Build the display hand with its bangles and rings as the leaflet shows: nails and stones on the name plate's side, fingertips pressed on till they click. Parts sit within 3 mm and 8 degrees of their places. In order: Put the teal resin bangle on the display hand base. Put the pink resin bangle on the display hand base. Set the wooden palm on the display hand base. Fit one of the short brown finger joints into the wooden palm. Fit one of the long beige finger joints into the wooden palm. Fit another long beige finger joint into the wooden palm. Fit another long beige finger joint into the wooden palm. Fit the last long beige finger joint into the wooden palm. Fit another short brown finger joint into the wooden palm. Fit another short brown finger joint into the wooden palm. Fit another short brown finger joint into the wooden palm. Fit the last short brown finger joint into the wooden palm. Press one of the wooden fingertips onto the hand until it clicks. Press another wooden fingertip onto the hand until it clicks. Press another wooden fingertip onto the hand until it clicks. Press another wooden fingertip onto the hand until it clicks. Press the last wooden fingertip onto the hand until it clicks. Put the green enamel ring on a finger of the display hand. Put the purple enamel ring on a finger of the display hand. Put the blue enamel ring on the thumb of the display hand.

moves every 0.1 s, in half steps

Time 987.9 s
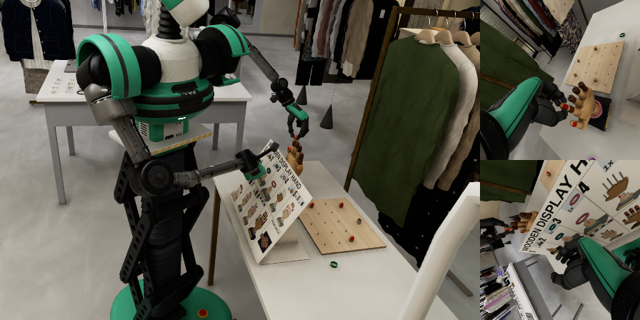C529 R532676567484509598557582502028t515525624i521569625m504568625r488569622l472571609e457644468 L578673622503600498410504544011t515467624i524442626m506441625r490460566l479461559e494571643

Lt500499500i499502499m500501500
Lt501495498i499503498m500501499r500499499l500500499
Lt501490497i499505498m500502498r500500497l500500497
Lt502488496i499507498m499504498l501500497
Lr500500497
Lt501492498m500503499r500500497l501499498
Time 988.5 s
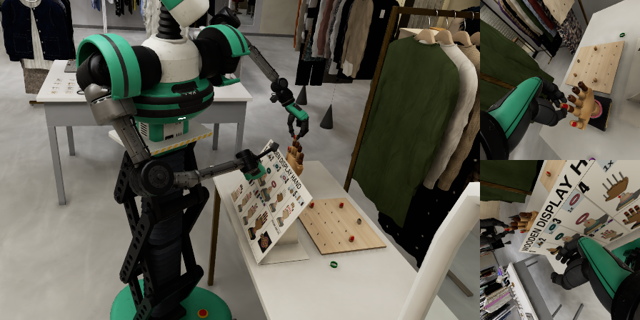C529 R532676567484509598557582502028t515525624i521569625m504568625r488569622l472571609e457644468 L578673622503600498410504544007t515465624i524442626m506444624r490460563l479461556e494571643

L500498500500490500500l501499498
L500498500500480500500r500500497l500500498
L500498500500476500500l500500498
L500498498500476500500m500502499r500499497l500500498
L500498500500484500500
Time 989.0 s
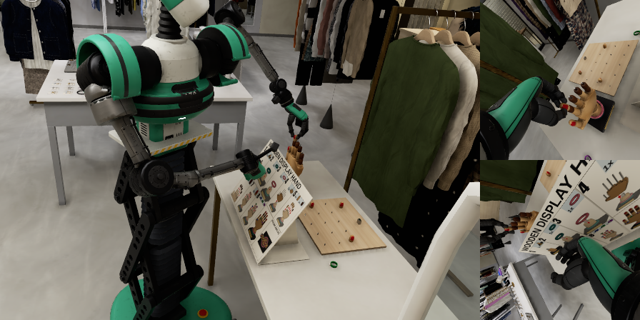C529 R532676567484509598557582502028t515525624i521569625m504568625r488569622l472571609e457644468 L578673622503600498405504530007t514465624i524443626m506444624r490460559l479460553e499564641

Lt502491497r500499498l500499498
hold
Lt502493498i499505498m500501499r500499499
Lt501498500i500502500m500501500r500500501l500500501
Lt500501500i500499500m500499500l500501501
Lt500501500m500499500
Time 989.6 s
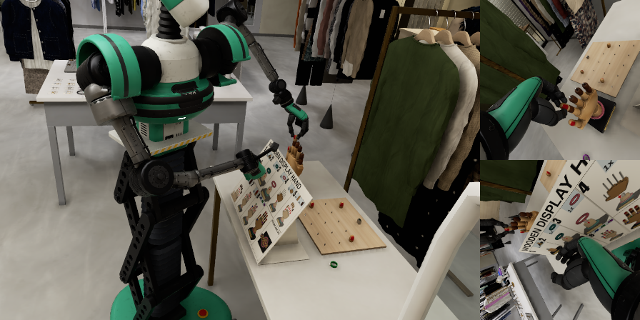C529 R532676567484509598557582502028t515525624i521569625m504568625r488569622l472571609e457644468 L578673622503600498404504527009t514467624i525442626m506443625r490459558l478460552e500562641

Lt500502500i499498500m500498500
Lt500502500i500497500m500497500
Lt500503500
Lt500502500i500498500m500498500
Lt501501500i500497500m500497501r500500503l500500502
L500490498t501502500i499496500m500496501r500500504l501501505
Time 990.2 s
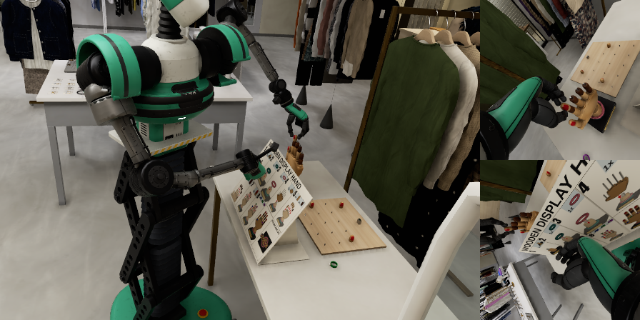C529 R532676567484509598557582502028t515525624i521569625m504568625r488569622l472571609e457644468 L578673622503600498404504527016t514470624i524438626m506439625r490459559l478460553e500562641

L500480498m500496500
L500472500r500500502l501500504
L500472500m500499500r500500502l500500502
L500482500l500500502
L500492500r500500502
